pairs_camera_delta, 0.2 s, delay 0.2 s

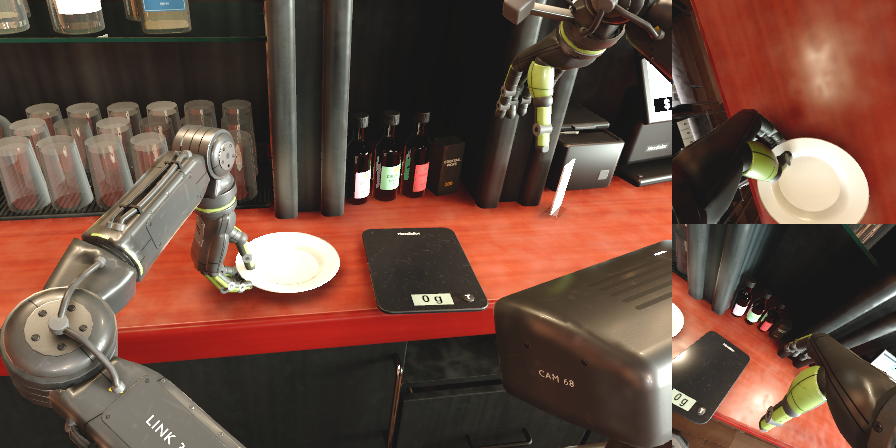R 256 -136 699, -3 84 55, -14 -54 83, 96, tips 15 -12 123, 21 106 124, 4 106 125, -13 107 122, -28 104 102. L -141 68 810, 56 48 68, 68 -73 -5, 0, tips 15 -44 121, 18 -57 124, 5 -58 124, -13 -59 121, -28 -57 109. Camera 1628, 3 -84 -55

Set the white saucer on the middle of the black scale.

R: position x=-1 y=+0 z=+0 rotation rx=+0.1 ry=+0.0 rz=+0.0 | L: position x=+0 y=-6 z=-5 rotation rx=+7.9 ry=+8.5 rz=-12.5 thumb thumb_x=+4 thumb_y=-23 thumb_z=-11 index index_x=+2 index_y=+18 index_z=-7 middle middle_x=+0 middle_y=+8 middle_z=-4 ring ring_x=+0 ring_y=+3 ring_z=-1 little little_x=+0 little_y=+1 little_z=+0
